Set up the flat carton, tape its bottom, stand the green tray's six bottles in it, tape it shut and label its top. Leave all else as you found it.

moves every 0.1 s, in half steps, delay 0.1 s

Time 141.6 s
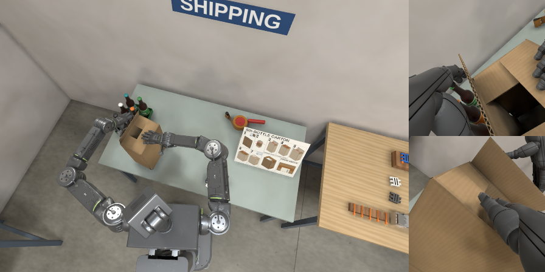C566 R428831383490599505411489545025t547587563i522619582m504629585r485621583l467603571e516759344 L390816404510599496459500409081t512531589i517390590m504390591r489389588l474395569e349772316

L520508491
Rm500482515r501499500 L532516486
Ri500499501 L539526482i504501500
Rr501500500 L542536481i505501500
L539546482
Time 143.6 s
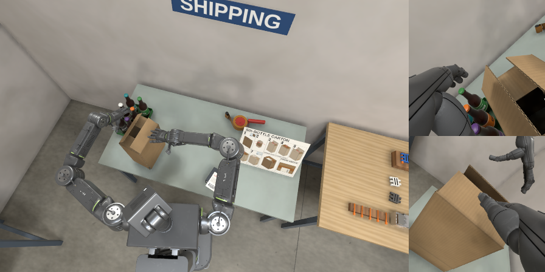C566 R443809376495600503411494545018t547587563i523619584m504617597r485622582l467603571e532744341 L387803405510599496458500409081t513531589i518390590m503390591r489389588l474395569e348768316

R522478487498498499500m500508492
Rm500506494r500501499
hold
hold
R503498495r500502498
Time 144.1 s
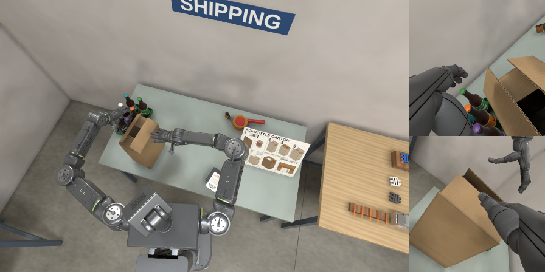C566 R447805375495600502411495545024t547587563i523619584m504628586r485622582l467603571e537741339 L387802406510599495458500409081t513531589i518390590m503390591r489389588l474395569e349768317

B500500499
L502498497 B502499494
B504497485
B507494474
B510491463
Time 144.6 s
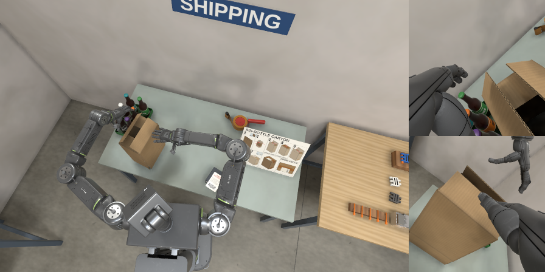C566 R451805375495600503412495547024t547587563i523619584m504629586r485622581l467603571e540741338 L391802408510599495455500410081t513531589i518390590m503390591r489389588l474395569e350768319

B514489453
B516487444
B518485435
B520483428
B522481423
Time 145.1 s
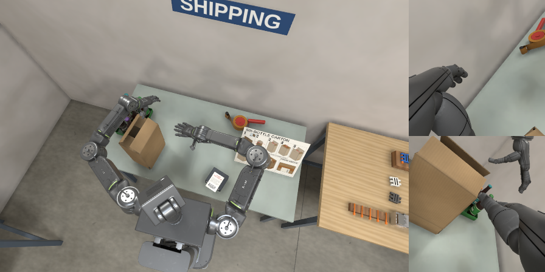C566 R482805383496600503423495563024t547587563i523619584m504629586r485622581l467603571e560741329 L430802427508599493439500421081t513531589i518390590m503390591r489389588l474395569e370768345

B522480419
B522480416
B523480415
B523480417
B522480419
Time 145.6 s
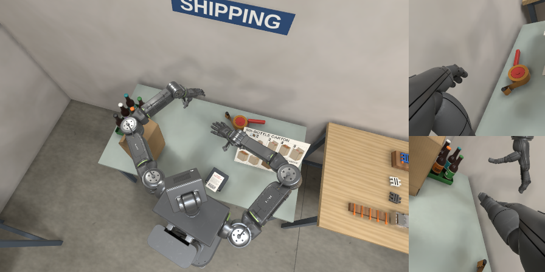C566 R531805382497600504444495583024t547587563i523619584m504629586r485622581l467603571e589741308 L494802439506599491419500442081t513531589i518390590m503390591r489389588l474395569e412768377

B521481423
B520483428
B518484435
B516486442
B514489452
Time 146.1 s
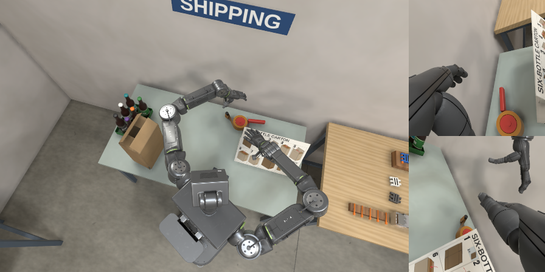C566 R572805369498600505467495594024t547587563i523619584m504629586r485622581l467603571e610741282 L551802433504599490406500465081t513531589i518390590m503390591r489389588l474395569e457768396

B511492462
B508494473
B504496484
hold
hold
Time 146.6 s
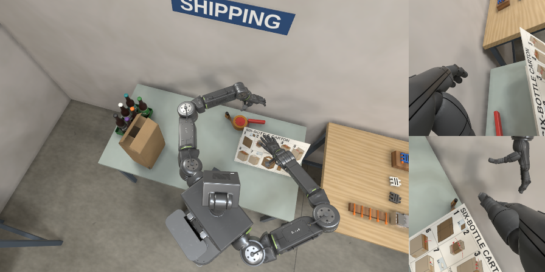C566 R587805361498600505478495597024t547587563i523619584m504629586r485622581l467603571e617741269 L573802427502599490403500475081t513531589i518390590m503390591r489389588l474395569e479768400

hold
hold
hold
hold
hold
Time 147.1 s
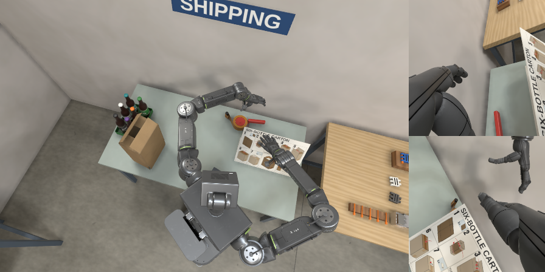C566 R587805361499600505477495597024t547587563i523619584m504629586r485622581l467603571e617741269 L573802427503599490403500475081t513531589i518390590m503390591r489389588l474395569e480768400

hold
hold
hold
hold
hold
R500502496 L500500496
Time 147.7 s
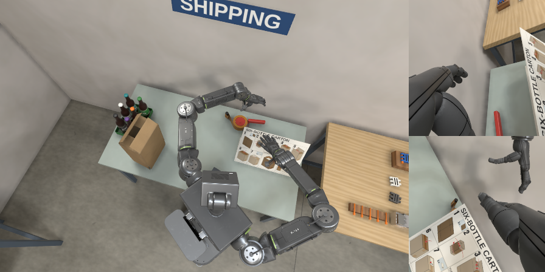C566 R587805361499600505477495597024t547587563i523619584m504629586r485622581l467603571e617741269 L573802427503599490403500475081t513531589i518390590m503390591r489389588l474395569e480768400

R498512496e501516503 L499510497e504514500
R498528496e501532503 L498528496e504530500
R498548496e500548504 L498548496e504546500
R499560497e500560504 L499562497e504556500
R499564497e501564503 L499564497e504562500
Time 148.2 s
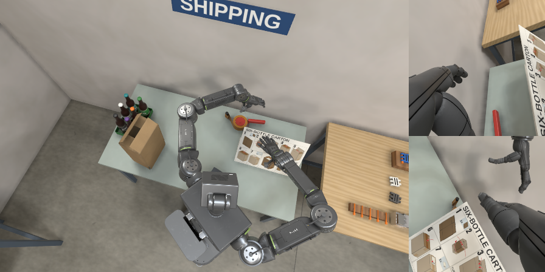C566 R587810361499600505477495597024t547587563i523619584m504629586r485622581l467603571e617744269 L573807427503599490403500475081t513531589i518390590m503390591r489389588l474395569e480771400

R499562497e501564503 L499562497e504562500
R500558496e501562503 L500558496e504560500
R500554496e499560502 L500552496e504558500
R500554496e500560500 L500552496e504558500
R499548497e500558500 L499546497e506558501
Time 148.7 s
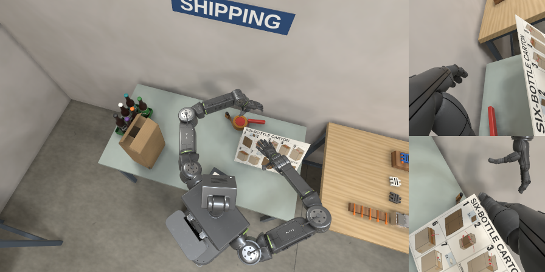C566 R587822361499600505477495597024t547587563i523619584m504629586r485622581l467603571e617755269 L573819427503599490403500475081t513531589i518390590m503390591r489389588l474395569e480782400

R499534497e500546500 L499534497e504546500
hold
hold
hold
hold
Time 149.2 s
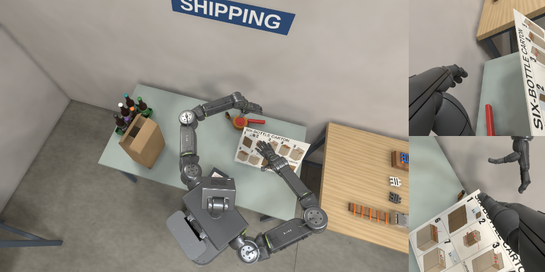C566 R587827361499600505477495597024t547587563i523619584m504629586r485622581l467603571e617763268 L573824427503599490403500475081t513531589i518390590m503390591r489389588l474395569e480790400

hold
L499500497
L497508505498496492500
R498500496 L493518515495492481500
R498500496 L489534531487484467500
L484548546481476458500
